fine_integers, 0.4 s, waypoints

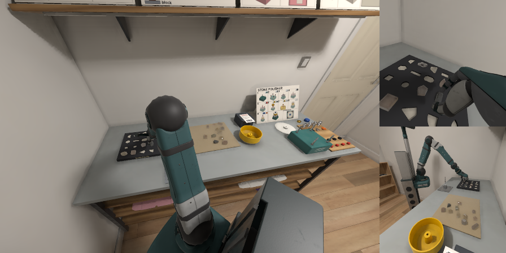R 577 -188 832, 26 23 -94, 67 -75 0, 17, tips 15 25 124, 15 69 126, 7 43 73. Base. Head -51 39. Camera -6 106 1443, 49 -60 -63, -78 -63 0
57693,-18840,83180,-27760,-10606,-5013,1675,1515,2467,12409,1516,6938,12561,674,4346,7258,0,0,0,-8915,6805

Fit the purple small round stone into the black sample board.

51985,-32482,83187,-29153,-8904,-3659,1668,1503,2483,12409,1508,6861,12562,574,4346,7458,-1,-1,0,-8897,6809
